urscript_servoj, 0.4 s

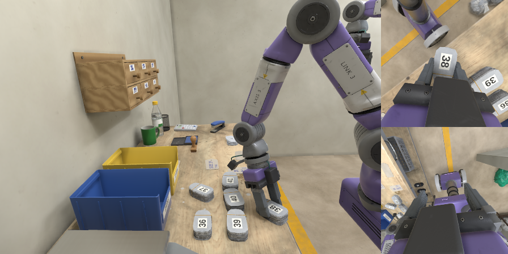R joints -47 34 -14 66 -9 92 35, 427 44 1215, 0 0 -100, 0 -100 0, 94. L joints 65 7 -7 135 -24 39 172, 66 413 904, -25 -23 -94, -67 74 0, 49. Torso joints 233. Camera -478 563 1320, 95 11 -29, 9 -99 -7
servoj([-0.8131, 0.5985, -0.2441, 1.1537, -0.1512, 1.6030, 0.6065]) # right
rq_move(0) # right
servoj([1.1321, 0.1278, -0.1180, 2.3503, -0.4187, 0.6885, 3.0065]) # left
rq_move(121) # left
set_torso([0.233])

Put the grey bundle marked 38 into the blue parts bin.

servoj([1.1108, 0.0104, -0.1088, 2.3233, -0.4153, 0.8286, 2.9139]) # left
rq_move(136) # left
